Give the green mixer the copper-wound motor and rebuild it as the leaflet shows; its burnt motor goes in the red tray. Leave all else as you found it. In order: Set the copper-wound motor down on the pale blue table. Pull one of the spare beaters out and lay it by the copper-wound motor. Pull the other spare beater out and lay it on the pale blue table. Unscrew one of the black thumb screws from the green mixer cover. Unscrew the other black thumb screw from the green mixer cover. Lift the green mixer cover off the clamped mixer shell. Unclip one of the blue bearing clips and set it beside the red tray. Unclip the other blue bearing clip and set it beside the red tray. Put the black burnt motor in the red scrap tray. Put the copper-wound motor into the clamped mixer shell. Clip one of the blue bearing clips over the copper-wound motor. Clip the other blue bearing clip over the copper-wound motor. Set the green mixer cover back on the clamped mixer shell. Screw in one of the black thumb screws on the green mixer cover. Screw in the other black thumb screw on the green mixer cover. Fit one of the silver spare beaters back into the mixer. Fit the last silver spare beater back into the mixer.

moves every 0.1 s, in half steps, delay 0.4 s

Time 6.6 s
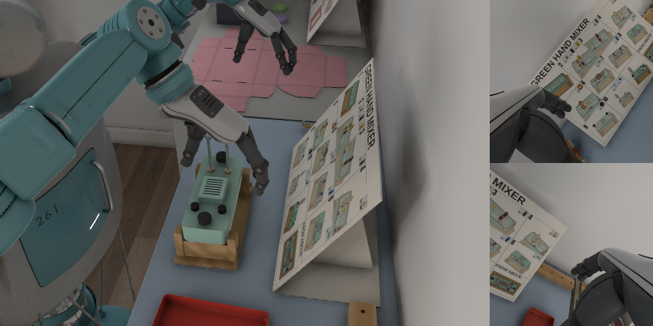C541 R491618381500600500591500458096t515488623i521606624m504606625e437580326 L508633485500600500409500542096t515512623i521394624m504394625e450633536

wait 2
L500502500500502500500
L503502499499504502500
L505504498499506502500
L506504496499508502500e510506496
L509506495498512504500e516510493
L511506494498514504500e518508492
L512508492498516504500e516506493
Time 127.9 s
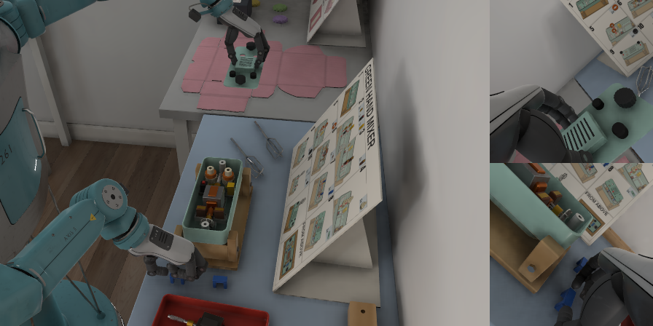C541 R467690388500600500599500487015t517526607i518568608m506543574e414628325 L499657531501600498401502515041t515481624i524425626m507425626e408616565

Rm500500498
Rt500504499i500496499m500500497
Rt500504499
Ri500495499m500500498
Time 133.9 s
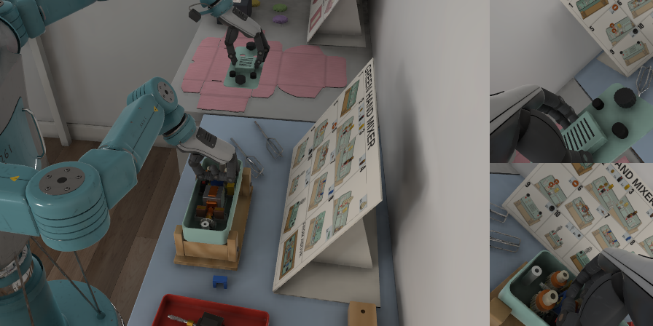C541 R484671432500600500599500485000t517537606i519551608m506543574e441619365 L499657531501600498401502515041t515481624i524425626m507424626e408616565

R499530497t500503501
R500532496t501499501i500500501
Rt501505498i501495498m500500499
Rt502511494i502489494m500500497
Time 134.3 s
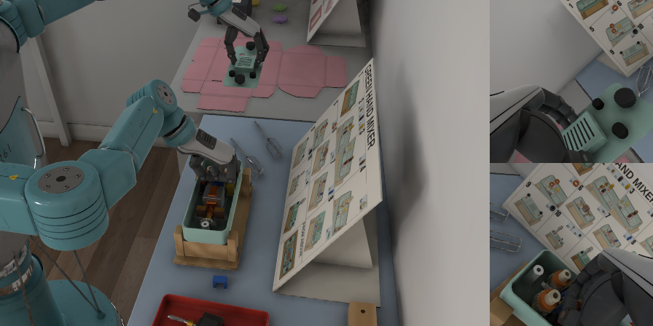C541 R484672433501600500599499485000t517540606i519551607m506543574e441618365 L499657531502600498401502515041t515481624i524425626m507424626e408616565

R499530497t503516491i503486491
Rm500500497
R499524497t503515492i503487492m500500498
R499506497t502508496i501494496m500500499
R500480494t501495501i499508501m500500502
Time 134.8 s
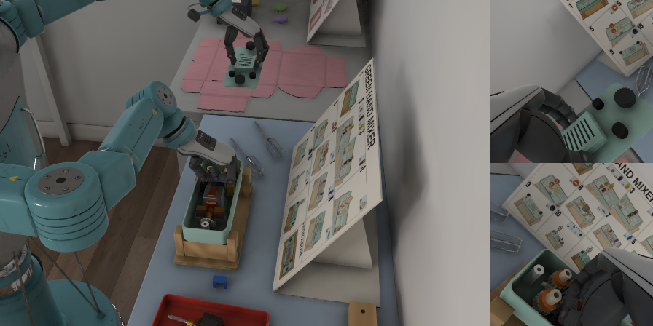C541 R484673433501600501599499485000t517540604i520551605m506544572e441619365 L499657531502600498401502515041t515481624i524425626m507424626e408616565

R500454485t500485502i498519502m500500504
R500440468t499484503i497519502m500500504
R503460439t499488503i497512501e480476442
R507486412t499495500e471486423
R506500399t500498499i499501500
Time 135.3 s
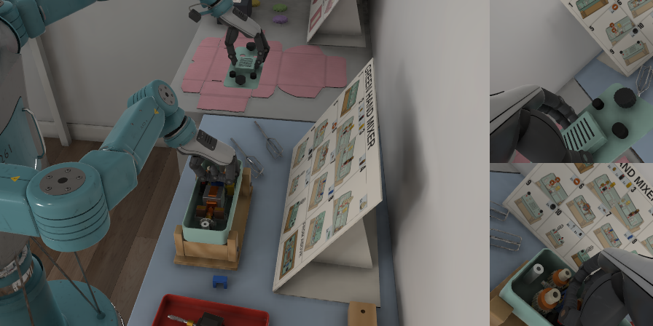C541 R484671432500600500599500485000t518540604i521552605m506544570e441618365 L499657531501600498401502515041t515481624i524425626m507424626e408616565

R505500398
R505500398
R506504401
R506518405e448508431
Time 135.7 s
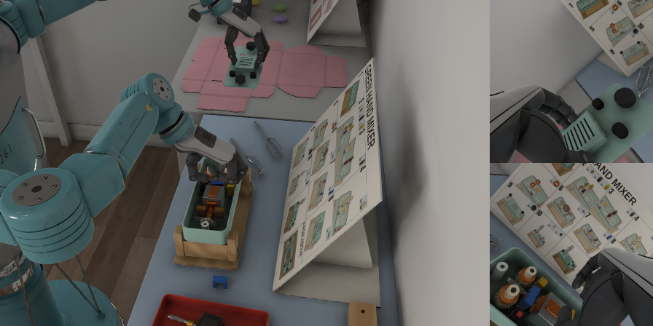C541 R485663420500600500599500485018t517524607i517571607m506544574e437614354 L499657531501600497401502515041t515481624i524425626m507424626e408616565

R507534414e453514444
R504560443500500500500e470526466
R502582475e489534489
R500576494
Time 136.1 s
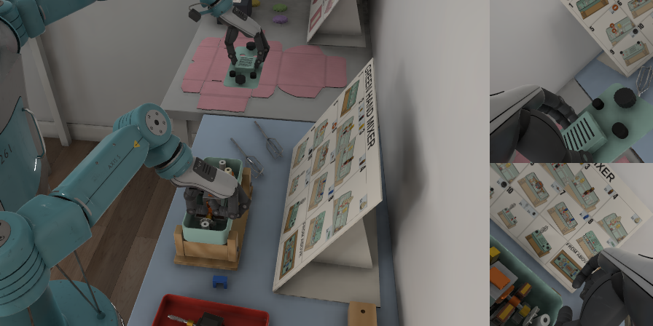C541 R486663399500600500599500485019t517524606i517571607m506544574e427616337 L499657531501600497401502515041t515481624i524425626m507424626e408616565

R500554500
R499528502
hold
R500500500
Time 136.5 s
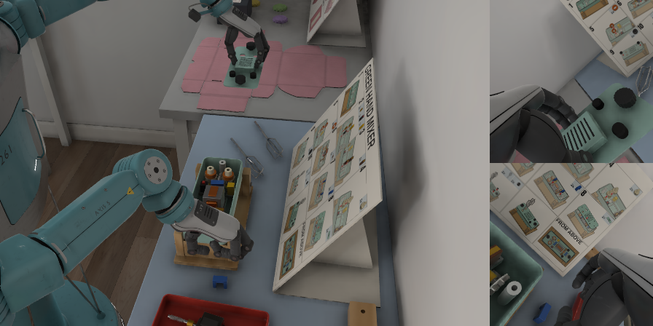C541 R487675386500600500599500485019t517524606i517571607m506544574e420620329 L499657531501600498401502515041t515481624i524425626m507424626e408616565

hold
R500504500500498500500
R498518499500494500500
R496532498500492500500
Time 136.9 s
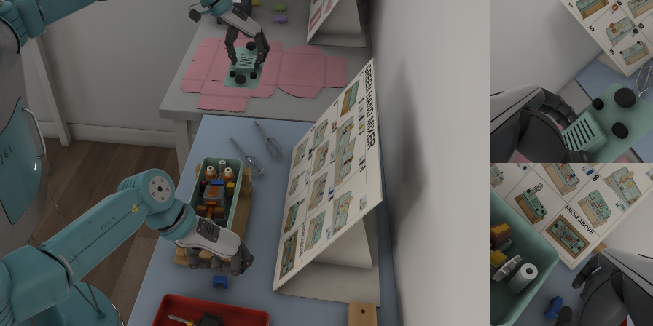C541 R487682386500600500599500485019t517524606i517571607m506544574e420624330 L499657531501600498401502515041t515481624i524425626m507424626e408616565

R498534499500494500500
R498530499
R500518500
R500508500
hold
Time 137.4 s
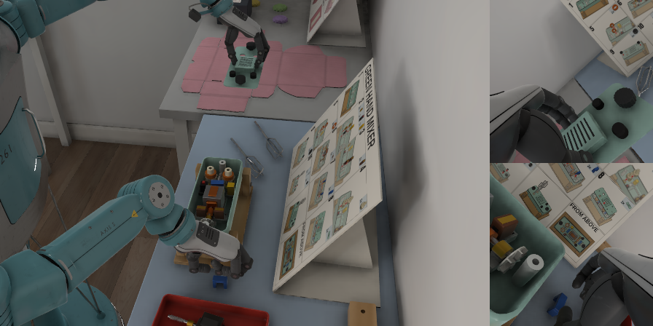C541 R487686386500600500599500489019t517524606i517571607m506544574e420625329 L499657531501600498401502515041t515481624i524425626m507424626e408616565

Lt504461486i498520495m499520493
Rt500503500i500497500
Rt500505500i500495500
hold
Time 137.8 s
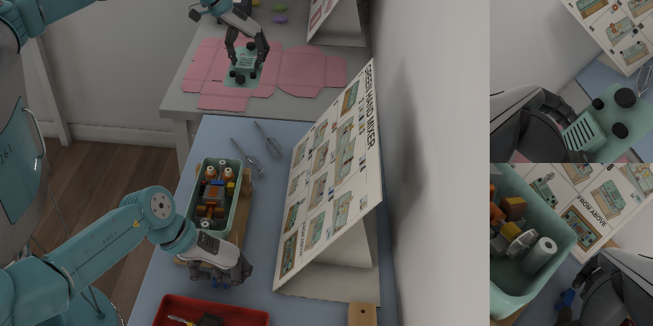C541 R486690386500600500599500490019t517524606i517571607m506544574e420627329 L499657531501600498401502515041t515481624i524425626m507424626e408616565

Ri500495500
Ri500495500
Rt500499499i500498499
Rt500501499i500498498m500500498
Rt501504499i501496499
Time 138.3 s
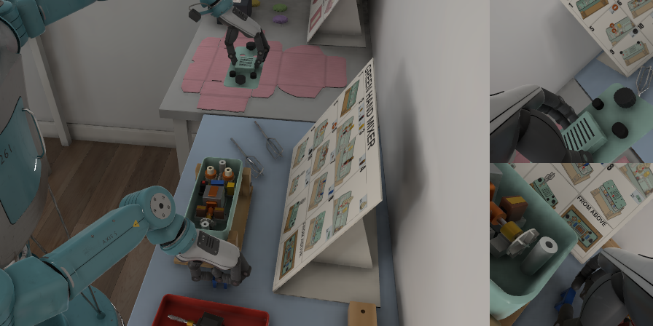C541 R486690386500600500599500490013t517528606i517567608m506544574e420627329 L499657531501600498401502515041t515481624i524425625m506425625e408616565

Rm500500497
Ri501495499
Rt501505498i501494497m500500498
R500498500t501506498i501493497m500500498
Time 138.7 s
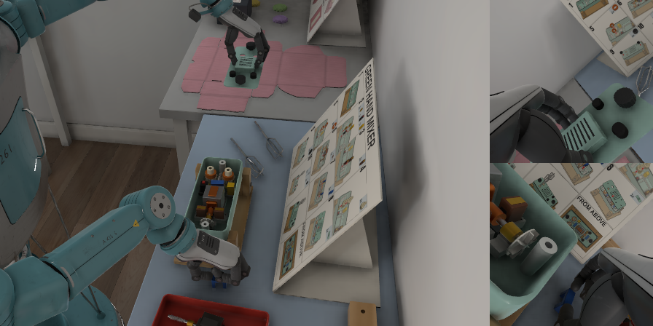C541 R486690386500600500599500490012t517527606i518564607m507544574e420627329 L499657531501600498401502515041t515481624i524425625m506425625e408616565

R500478500
R500450500t500507497i501492497m500500498
R500424500e498464495
R499408502t500509496i501491496e498454495
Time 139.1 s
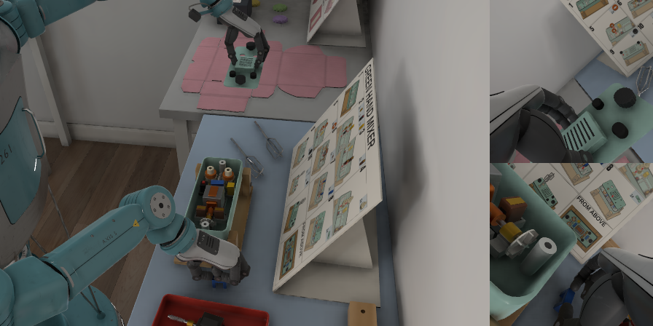C541 R486690386500600500599500490011t518528606i518565608m507544571e420627329 L499657531501600498401502515041t515481624i524425625m506425625e408616565

R497404512e502456501
R492412529e512460513
R487442559500504500500t500510495i502489495m500500499
R481474583499506502500
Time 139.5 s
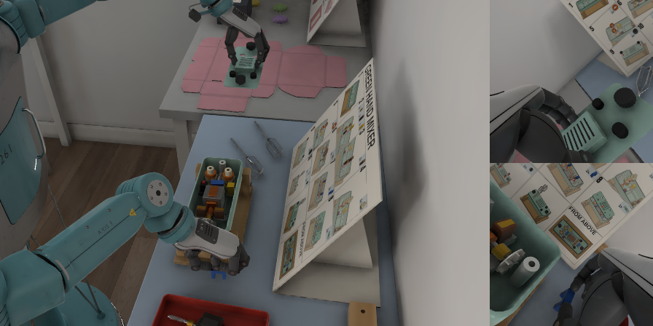C541 R486680386500600500599500490011t518528607i518564608m507544568e419623328 L499657531501600498401502515041t515481624i524425625m506425625e408616565

R480496591499506502500t500512495i502488494m500501498
R481508585500504500500
R486524555
R492532525500502500500t501513494i503487493m500500499e513506520
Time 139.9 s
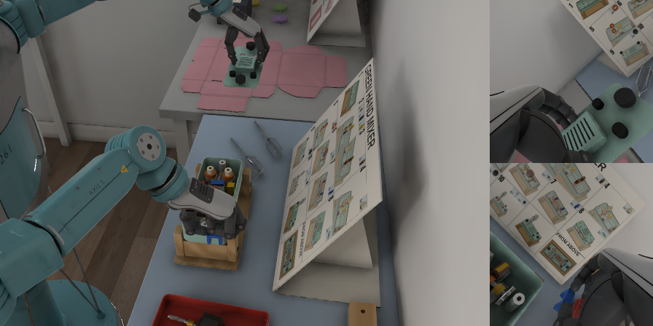C541 R485663392500600500599500489011t518528607i517564608m507544568e422615331 L499657531502600498401502515041t515481624i524425625m506425625e408616565

R498524506e504504506
R499508502502500501500t501514493i503486493m500500499
hold
Rt501516493i501485492m500500499
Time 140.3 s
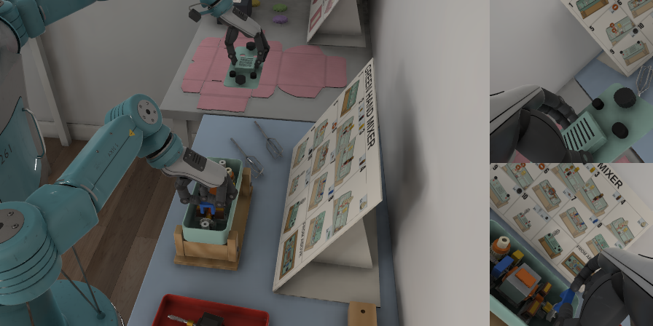C541 R481665409500600500599500486012t517528607i517564608m507545566e431615343 L499657531501600498401502515041t515481624i524425625m506425625e408616565

R501500498
R502506496502504501500t502516492i503484491m500500498
R503512497504508502500
R503516497504508502500
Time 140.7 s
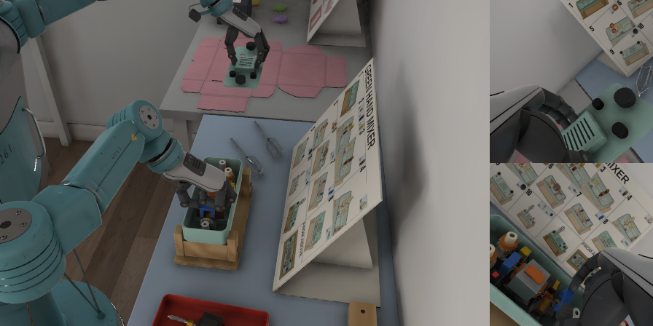C541 R481668410499600501599501485011t517528607i519564608m507545565e432616344 L499657531501600498401502515041t515481624i524425625m506425625e408616565

R501518498
R501518498502502501500
R501516498
R500510500
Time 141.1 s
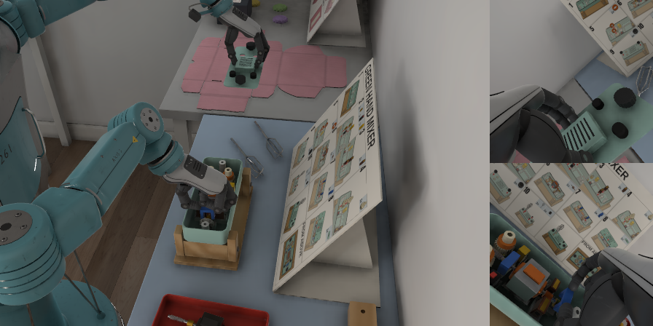C541 R481669409499600502598502482011t518528607i521563608m507545563e432617344 L499657531501600498401502515041t515481624i524425625m506425625e408616565

hold
hold
R500496500
R500486500
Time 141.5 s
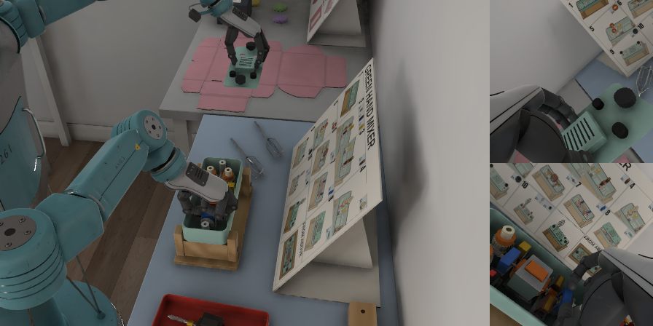C541 R481672409498600504598502480011t518528607i523563608m507545563e432619343 L499657531501600498401502515041t515481624i524425625m506425625e408616565

R500476500t502517491
R498476499
R500484500
hold
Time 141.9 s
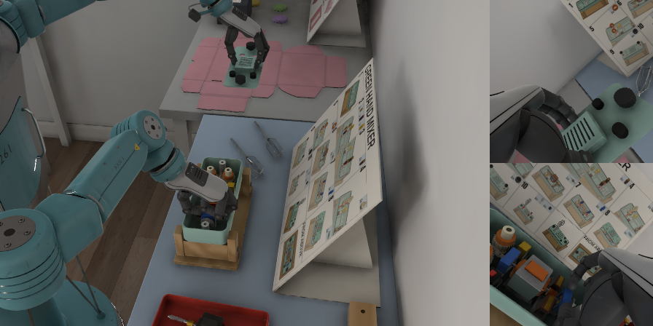C541 R481672409498600504598502480011t518528607i523563608m507545563e432619343 L499657531501600498401502515041t515481624i524425625m506425625e408616565

hold
hold
R499504497503504497500
R499510497506508496500t503517491
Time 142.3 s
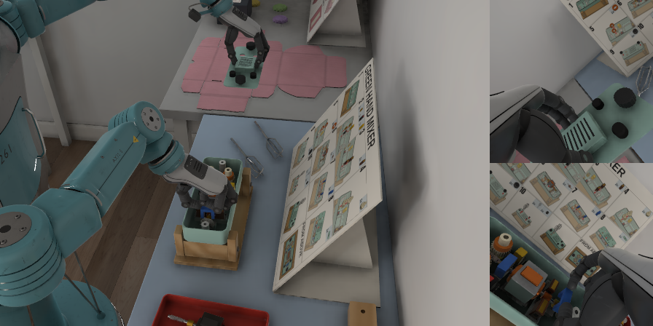C541 R481668409498600504598502480011t518528607i523564608m507545563e431617343 L499657531501600498401502515041t515481624i524425625m506425625e408616565

R499516497505506498500
R499518497503504499500
R498518499
R500516500
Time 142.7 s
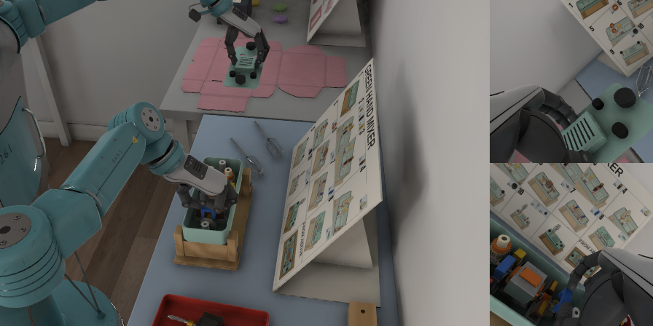C541 R481668409500600505598502478011t518528607i523564609m507545563e431617343 L499657531501600498401502515041t515481624i524425625m506425625e408616565

R500510500
R500506500
Rt504517491i498484491
hold
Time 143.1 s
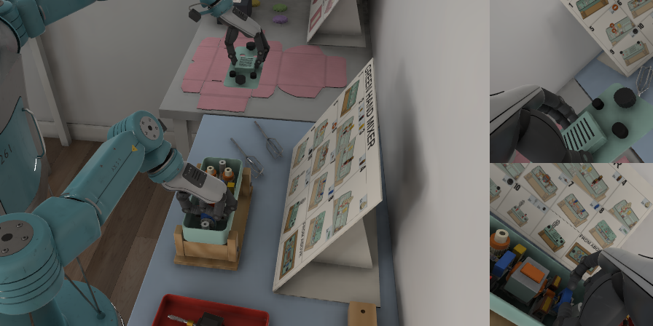C541 R481672409500600507597501476011t518528607i523564609m507545563e431620342 L499657531501600498401502515041t515481624i524425625m506425625e408616565

Rt503513494i499487493
R502504496t500505498i502495498
Rt499500500i504500500
R500500500497494501500t499499500i503501500
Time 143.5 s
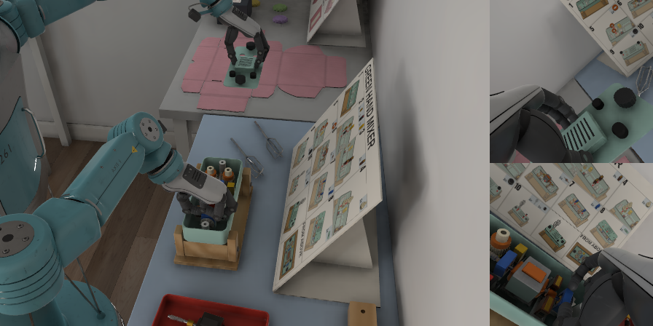C541 R481672409501600507597501476011t519528607i519564608m507545563e431620342 L499657531502600498401502515041t515481624i524425625m506425625e408616565

R500496504493488501500t499498500i502502500e504486506
R500492506491488501500t499497500i501503500
R498492506491488501500t499499499i499503500m500499505
R498494504494492500500t499501499i497502500m500499506
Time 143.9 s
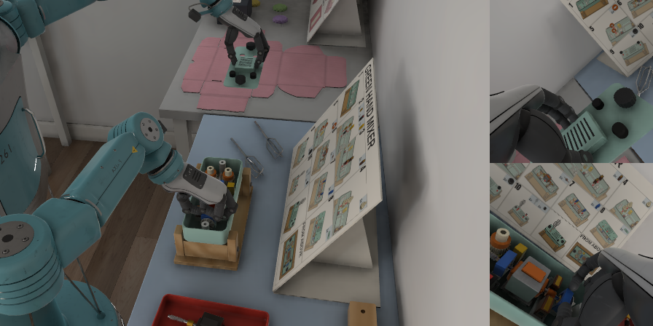C541 R481672409500600507597501476012t519528607i521564608m507545563e431620342 L499657531501600498401502515041t515481624i524425625m506425625e408616565

Rm500500506
R500500500i498500500m500500506
Ri498500500m500500505
Rt500503500i499497500m500500504
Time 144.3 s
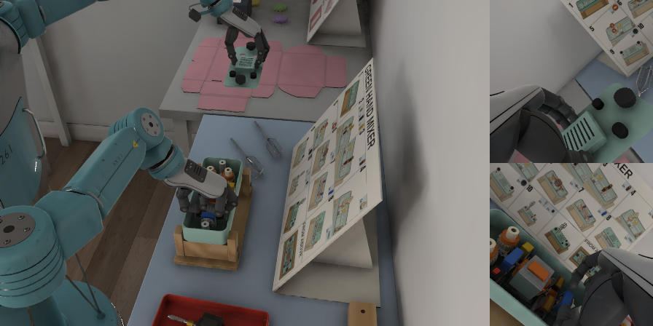C541 R481671410499600501599501485015t518526607i521567608m507544566e432618343 L499657531501600498401502515041t515481624i524425625m506425625e408616565

R500498500t500505500i499494500
Ri500494500
R500498500i500494500
R500498500i501494500
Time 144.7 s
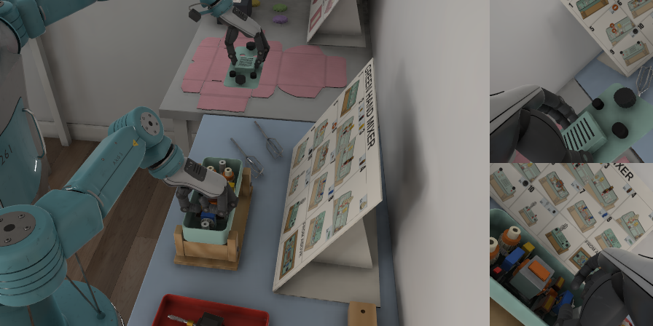C541 R481671410500600500599500485014t517527606i518567608m507543573e432618344 L499657531501600498401502515041t515481624i524425625m506425625e408616565

Rt500502500i501494500
Rt500503500i501494500
R500502500t500504500i500494499
R500504500t500504500i500496499
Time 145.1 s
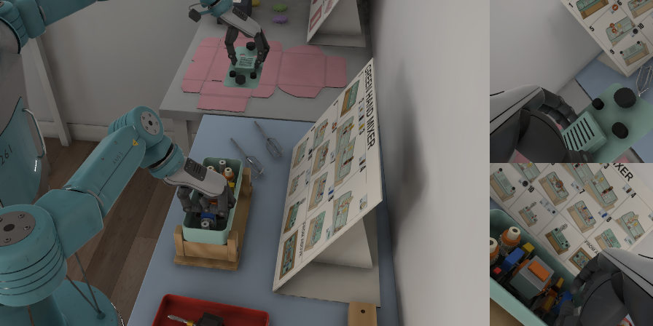C541 R481670410500600500599500485005t517532607i518560608m507544574e432617344 L499657531501600498401502515041t515481624i524425625m506425625e408616565

R500508500t500503500
R500510500t500503500
R500512500t500504500i500499500
R500514500t500505500
